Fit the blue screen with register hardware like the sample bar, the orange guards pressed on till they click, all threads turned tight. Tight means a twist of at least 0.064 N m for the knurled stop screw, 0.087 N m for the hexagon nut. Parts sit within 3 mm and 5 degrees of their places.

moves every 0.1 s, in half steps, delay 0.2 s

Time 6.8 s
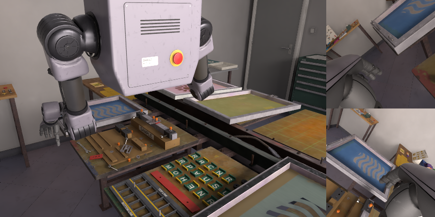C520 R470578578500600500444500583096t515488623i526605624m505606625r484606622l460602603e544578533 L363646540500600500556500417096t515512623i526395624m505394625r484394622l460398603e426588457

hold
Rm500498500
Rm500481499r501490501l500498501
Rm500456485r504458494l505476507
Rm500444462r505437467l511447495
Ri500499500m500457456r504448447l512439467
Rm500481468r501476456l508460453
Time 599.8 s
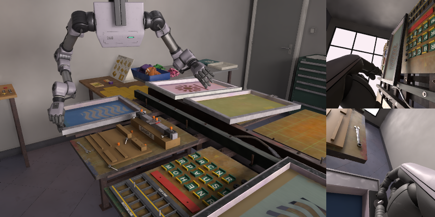C520 R352650589500600500506500400003t515533608i522560610m505544574r489540566l473537560e332566684 L559589585561574472513526596096t515512623i526395624m505394625r484394622l460398603e532577701

Rt500499500i499495500
Rt500499500i500499500
Rt501503498i500496497m500500499r500500499l500500499
Rt501505498i500496497m500500498l500500498
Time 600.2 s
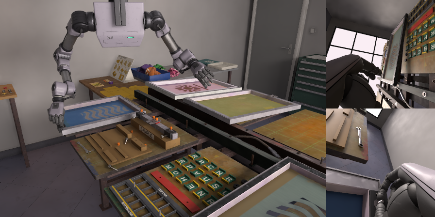C520 R352650590500600500509500400000t515536609i522556610m505544574r489540566l473537560e331566684 L559589586561574472513526596096t515512623i526395624m505394625r484394622l460398603e532577701

Rr500500498
Rm500500498
hold
R500500500500502500500
R500500500500512500500
R500500502500526500500
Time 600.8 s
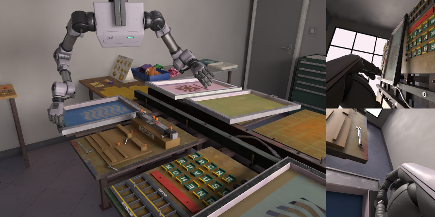C520 R352651589500600500509500400000t515535608i522555609m505544572r489540564l473537558e331566684 L559589585561574472513526596096t515512623i526395624m505394625r484394622l460398603e532577701

R500500502500534500500
R500502502500532500500t501506498i500495498m500500499r500501499l500501499
R500502500500520500500
Rt502507497i499494497m500500498r500501498
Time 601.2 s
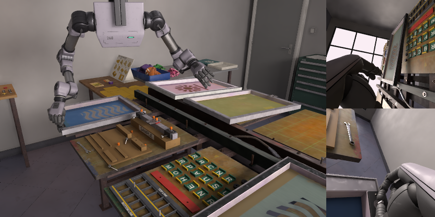C520 R352650590500600500491500400000t515536608i522555609m505544572r489540564l473537558e336568686 L559589585561574472513526596096t515512623i526395624m505394625r484394622l460398603e532577701

R500502500t502508496i499493496l500500499
hold
R500502500500502502500t503509496i500492495
R500502500500514500500
R500502502500526500500t503511495i499490494m500500499r500500499l500500499
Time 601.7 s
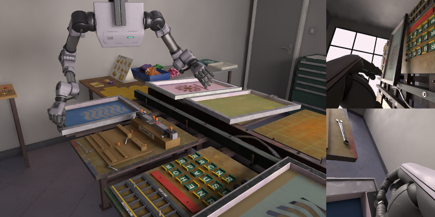C520 R352650590500600500485500401000t514536608i522555610m505544570r489541562l473538556e339570686 L559589585561574472513526596096t515512623i526395624m505394625r484394622l460398603e532577701

R500502502500532500500
R502502502500532500500t504512494i499489493
R500502502500534500500
R500502502500532500500t505513493i499488492m500500499r500500499
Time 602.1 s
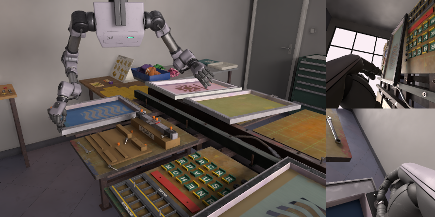C520 R352650590500600500470500404000t513536608i522555610m505544569r488541561l473538555e343572687 L559589585561574472513526596096t515512623i526395624m505394625r484394622l460398603e532577701

R500502500500520500500
Rt506515492i499487491l500501499
hold
Rt507516491i499486490m500500499
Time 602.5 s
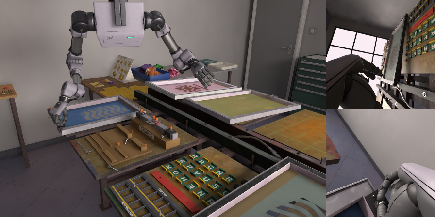C520 R352650590501600500452500412000t512536608i522555610m505544568r488541560l473538555e350575688 L559589585561574472513526596096t515512623i526395624m505394625r484394622l460398603e532577701

Rt505512494i499489493
R498502502502496500500t502504498i500496498
R496502502502492500500t500499500i500501500m500500501
R496502502500486500500m500500501
R496502500500476500500t500499500i500502500
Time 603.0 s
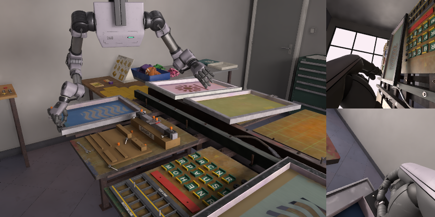C520 R352650590501600500453501412000t512536608i522555610m505544567r488541560l473539554e350575688 L559589585561574472513526596096t515512623i526395624m505394625r484394622l460398603e532577701

R498500498500440500500t500498500
R500498496500410500500t500496500i500503500
R498496498498428500500t500497500
Rt501499500i500503500m500500502r500499502l500499502
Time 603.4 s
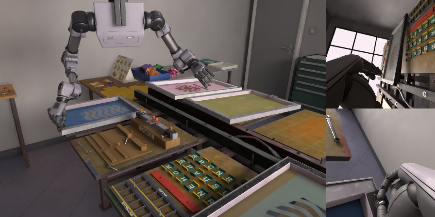C520 R351651590500600501481501402001t512534608i522557610m505544568r488541560l473539554e342572687 L559589585561574472513526596096t515512623i526395624m505394625r484394622l460398603e532577701

R504500500t502501500m500500504r500499504l500499504
Rm500500505r500499505
R500500500500498500500t502503500i500498500m500500505r500500504l500499504
R500500500500494500500t502505500i500495500m500500503
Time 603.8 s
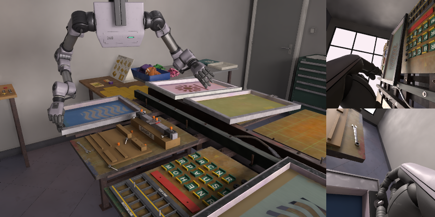C520 R351651590500600500503500400004t514533608i522560610m505544571r489540563l473538557e332566684 L559589586561574472513526596096t515512623i526395624m505394625r484394622l460398603e532577701

R500500502500492500500t501505500
R500500502500494500500t501501500i500495500
Rt500499500i500499500
Rt501503498i500496497m500500499l500500499
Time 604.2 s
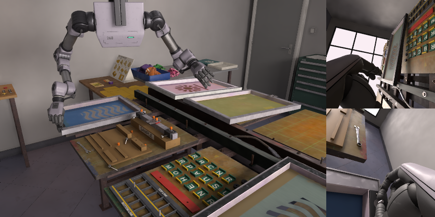C520 R351650590500600500507500400000t515536609i522556610m505544574r489540566l473537560e331566684 L559589586561574472513526596096t515512623i526395624m505394625r484394622l460398603e532577701

Rt501505498i500495497m500500498r500500499l500500498
Rt501504498r500500498
Rt501505498m500500498l500501498
Ri500494497m500500498r500500498
R500500500500502500500t501506497m500500498l500501498
R500500500500512500500t501507497i499493496m500500498r500501498
R500500502500526500500i499492496
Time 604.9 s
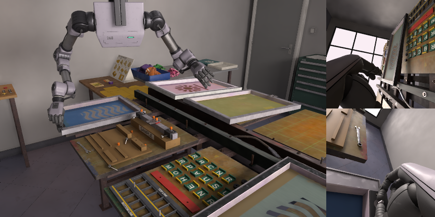C520 R351650590500600500508500400000t515536608i522555610m505544572r489540564l473538557e331565684 L559589585561574472513526596096t515512623i526395624m505394625r484394622l460398603e532577701

R500500502500534500500t501508496i499492495m500500499
R500500502500532500500t502509496i499491495m500500499
R500500502500520500500i499490494r500500499l500500499
Rt503510495
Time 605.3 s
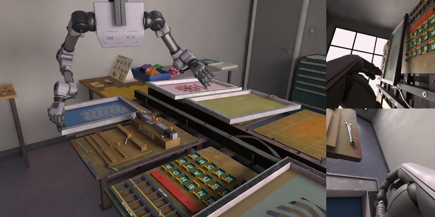C520 R351650590500600500492500400000t514536608i522555610m505544570r489541562l473538556e336568686 L559589585561574472513526596096t515512623i526395624m505394625r484394622l460398603e532577701

hold
Rt504511494i499488493m500500499
R500502500500502500500
R500502500500514500500t504513493i499487492r500500499
R500502502500526500500
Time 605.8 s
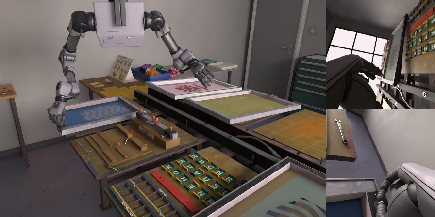C520 R352650590500600500484500401000t514536608i522555610m505544569r488541561l473538555e339569687 L559589585561574472513526596096t515512623i526395624m505394625r484394622l460398603e532577701

R500502502500532500500t505514492i499486491m500500499l500500499
R500502502502534500500
R500502502502536500500t506516491i499485490r500500499
R500502502500532500500
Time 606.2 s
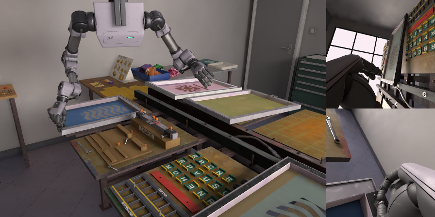C520 R352650590500600500470500405000t513536608i522555610m505544568r488541560l473538555e343572688 L559589585561574472513526596096t515512623i526395624m505394625r484394622l460398603e532577701

R500502502500520500500t507517490i499484489m500500499
hold
Rt508518490i499483488r500501499l500501499
Rt508519489i499482487m500501499
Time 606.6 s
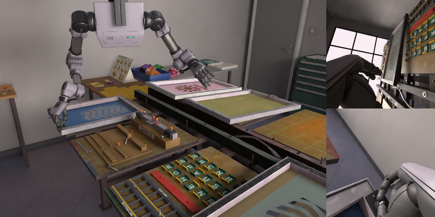C520 R352650590501600500451501413000t512536608i522555610m505544567r488541559l473538554e350575688 L559589585561574472513526596096t515512623i526395624m505394625r484394622l460398603e532577701

R500502500t506515492i499486491
R496502500500498500500t502505497i499495497m500499500r500499500l500499500
R494502499500496500500t500499500i500501500m500499501r500499501l500499501
R494502501500496500500
Rt500499500i500502500
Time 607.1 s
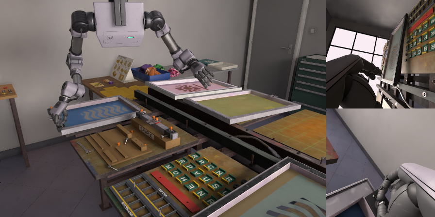C520 R351650590501600500450501413000t512536608i522555610m505544566r488542558l473539553e350575688 L559589585561574472513526596096t515512623i526395624m505394625r484394622l460398603e532577701

R498502500500510500500t500498500i500502500
R500500500500524500500t500496500i500503500
R502500500500532500500t502498500i501504500m500500503r500499503l500500502
R502500500500534500500i500503500m500500505r500499505l500499504
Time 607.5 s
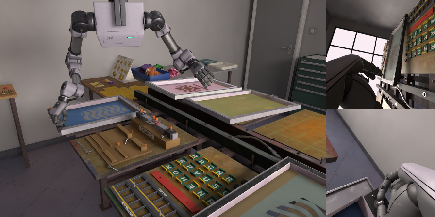C520 R350651590501600501450501414000t512535608i522556610m505543567r488541559l473538554e349575687 L559589586561574472513526596096t515512623i526395624m505394625r484394622l460398603e532577701

R500500500500534502500t503500500m500500506r500499505l500499504
R500500500500534502500r500500504
R500500502500532500500m500500503l500500502
R500500500500530500500
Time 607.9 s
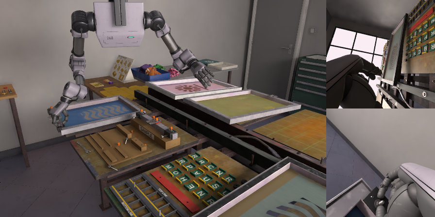C520 R351651590500600500431500428004t514533608i522560610m505543571r489540564l473538558e356579686 L559589585561574472513526596096t515512623i526395624m505394625r484394622l460398603e532577701

R500500500500520500500
hold
hold
hold
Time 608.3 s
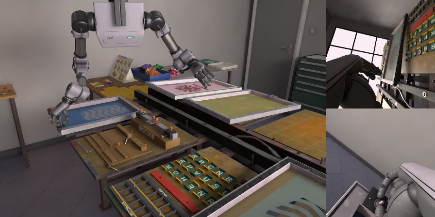C520 R351651590501600500418500443004t515533608i522560610m505543574r489540566l473538559e361582684 L559589585561574472513526596096t515512623i526395624m505394625r484394622l460398603e532577701

hold
R498500502500502500500t500503500i499496500
Rt500505500i499495500
R498500500500502500500i499495500
R498500500t500499500i499494500
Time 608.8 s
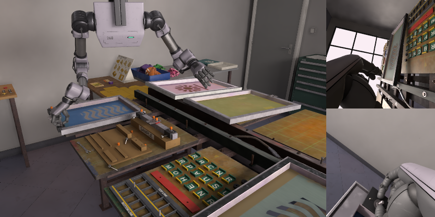C520 R350651591501600500417500444002t515534608i522558610m505543574r489540566l473538559e361582684 L559589585561574472513526596096t515512623i526395624m505394625r484394622l460398603e532577701

Ri500497500
Rt501504498i500496497m500500499l500500499
Rt501507498i500496497m500500498r500500499
Rt501507498r500500498l500500498
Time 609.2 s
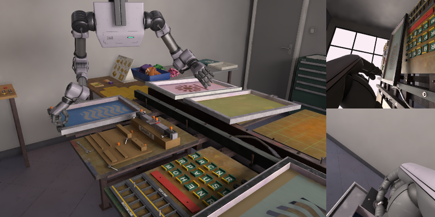C520 R350650591500600500417500445000t515533609i521554611m505543574r489540566l473538559e361582684 L559589585561574472513526596096t515512623i526395624m505394625r484394622l460398603e532577701

R500502500m500500498
R500502500502502500500
R500502500502514500500r500500499
R500502500500526500500
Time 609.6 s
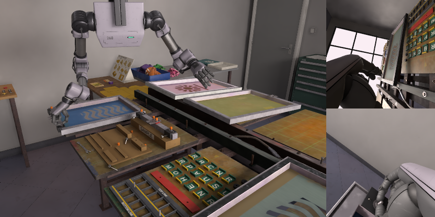C520 R350650591500600500417500445000t515535609i521554610m505543572r489540564l473538558e361582684 L559589585561574472513526596096t515512623i526395624m505394625r484394622l460398603e532577701

R502502500500532500500
R502502500500532500500
R500502500500522500500
R500502500500510500500t503507497i500495497m500500499l500501499
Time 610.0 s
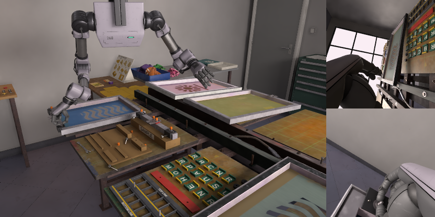C520 R350650591501600500408501460000t514535609i521554610m505543571r489540563l473538557e364584681 L559589585561574472513526596096t515512623i526395624m505394625r484394622l460398603e532577701

hold
Rt503508496i499493496r500501499
R500502500500502500500
R500502500500510500500t503510495i499492495m500500499l500500499
R500502500500520500500
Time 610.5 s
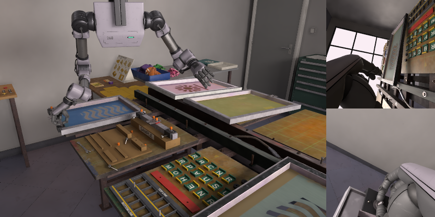C520 R350650591500600500406500467000t514535609i521554610m505543571r489540563l473538557e366586679 L559589585561574472513526596096t515512623i526395624m505394625r484394622l460398603e532577701

R500502500500524500500t504511495i499491495m500500498r500500499
R500502500500524500500t504512494i499490494
R500502500500526500500
R500502500500524500500t505513494i499489493r500500499l500500499
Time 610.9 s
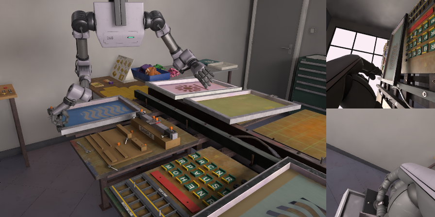C520 R350650591500600500403500477000t513535608i521554610m505543569r489541562l473538556e368587677 L559589585561574472513526596096t515512623i526395624m505394625r484394622l460398603e532577701

R500502500500516500500t506514493i499488492
hold
Rt508515492i499487491m500501499r500500499
hold
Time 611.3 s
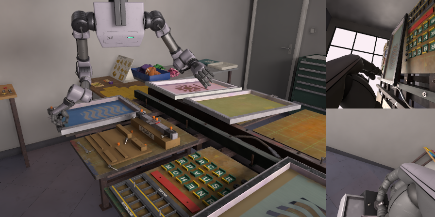C520 R351650591500600500400500491000t511535608i521554610m505543568r488541561l473538555e369589674 L559589585561574472513526596096t515512623i526395624m505394625r484394622l460398603e532577701

R500502500502502500500t508516491i499486490l500500499
R500502500500514500500
R500502500500524500500t509518490i499485489m500500499r500500499
R500502500500520500500
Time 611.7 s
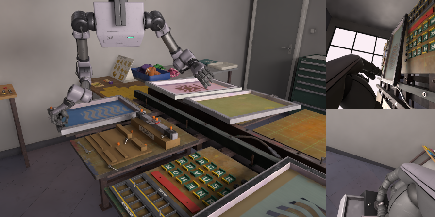C520 R351650591500600500400500493000t511535608i521554610m505544568r488541560l473538554e369589673 L559589585561574472513526596096t515512623i526395624m505394625r484394622l460398603e532577701

Rt509519489i499484488l500501499
hold
Rt510520488i499482487m500500499r500501499
Rt508516492i499486491
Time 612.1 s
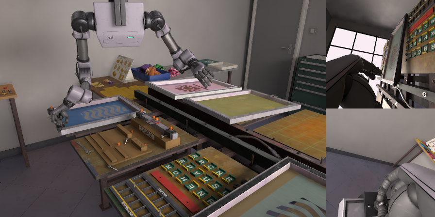C520 R351650591500600500400500504000t511535608i521554610m505544567r488541559l472539553e370590671 L559589585561574472513526596096t515512623i526395624m505394625r484394622l460398603e532577701

Rt503506497i500495497r500499500
Rt500499500i500501500m500500501r500499501
Rm500500501
Rt500498500i500502500
Ri500502500
R500500498t500496500i500503500
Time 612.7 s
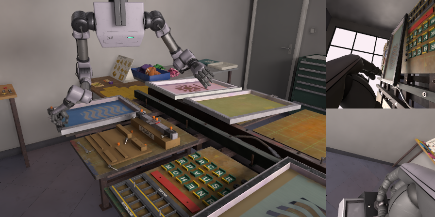C520 R351651591500600500400500504000t511535608i522555610m505544567r488541559l472539553e370590671 L559589585561574472513526596096t515512623i526395624m505394625r484394622l460398603e532577701

Rt502494500i501507500m500499503r500500503l500499503
Rt503495500i501508500m500499505r500499505l500499504
Rt503497500m500500506r500499505l500499504
Rt502500500m500500504l500499504
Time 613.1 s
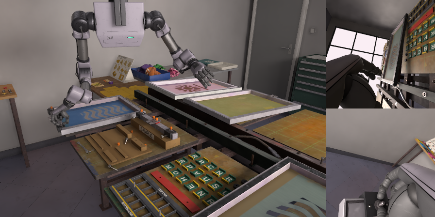C520 R351651591500600500400500504007t512530608i522560610m505544568r489541561l473539554e370590670 L559589585561574472513526596096t515512623i526395624m505394625r484394622l460398603e532577701

Rt502500500r500500502
Rm500500501
Rt501500500m500500501r500500501
R500496500
R500482500
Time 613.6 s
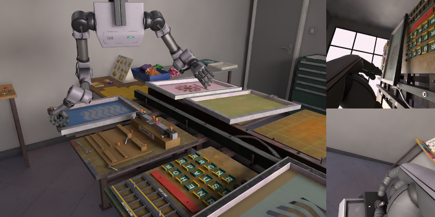C520 R351651591500600500400500504010t515528608i522564610m505543573r489540565l473538559e370590670 L559589585561574472513526596096t515512623i526395624m505394625r484394622l460398603e532577701

R500466500
R500458500
R500460500
R500476502
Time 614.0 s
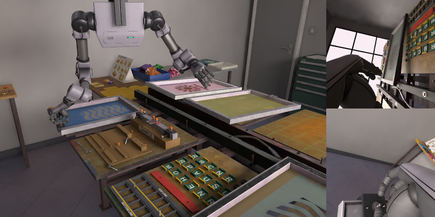C520 R351647590500600500400500504010t515528608i522564610m505543574r489540566l473538559e370590671 L559589585561574472513526596096t515512623i526395624m505394625r484394622l460398603e532577701

R500492502
R500500500
hold
hold
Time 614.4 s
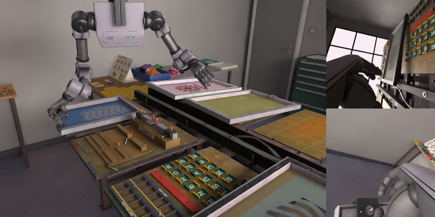C520 R351642591500600500400500504010t515529608i522564610m505543574r489540566l473538559e369590671 L559589586561574472513526596096t515512623i526395624m505394625r484394622l460398603e532577701

hold
B498503500
B493511500
B485523500
B477535500
B470544500
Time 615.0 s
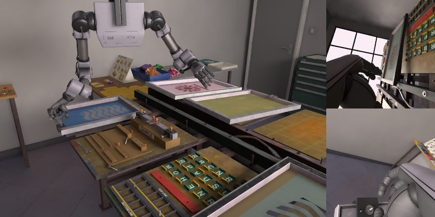C520 R351642591500600500400500504010t515529608i522564610m505543574r489540566l473538559e370590672 L560589586561574472513526596096t515512623i526395624m505394625r484394622l460398603e533577702

B466550500
B465552500
B465554500
B467550500
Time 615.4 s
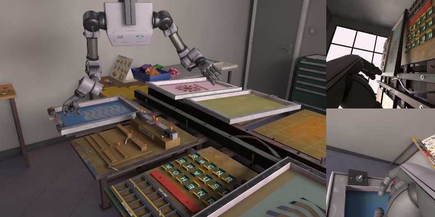C520 R365642607501600500400501504010t515529608i522564610m505543574r489540566l473538559e384590687 L574589602562574472513526596096t515512623i526395624m505394625r484394622l460398603e547577717

B472542500
B478532500
B486521500
hold
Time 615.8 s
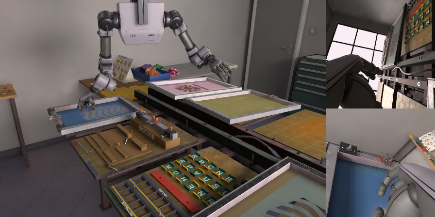C520 R382642625500600500400500504010t515529608i522564610m505543574r489540566l473538559e401590705 L591589620561574472513526596096t515512623i526395624m505394625r484394622l460398603e564577735

hold
hold
hold
hold
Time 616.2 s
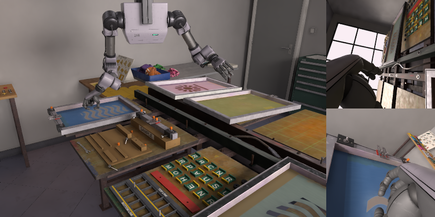C520 R386642630500600500400500504010t515529608i522564610m505543574r489540566l473538559e405590710 L595589625561574472514526596096t515512623i526395624m505394625r484394622l460398603e568577740

hold
hold
R515500491500484500500
R530502479500466500500
